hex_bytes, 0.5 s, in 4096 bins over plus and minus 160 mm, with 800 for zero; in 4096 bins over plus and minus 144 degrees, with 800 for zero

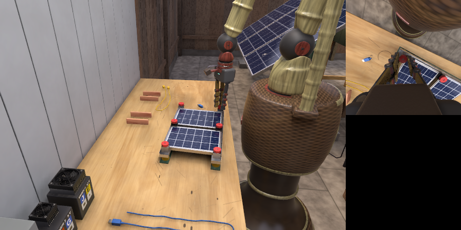R 219 498 1026, 0 100 0, 34 0 -94, 24. Base. Camera 584, 0 47 88, 100 1 0

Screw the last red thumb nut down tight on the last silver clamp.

7FE800802802800876BC0800800800
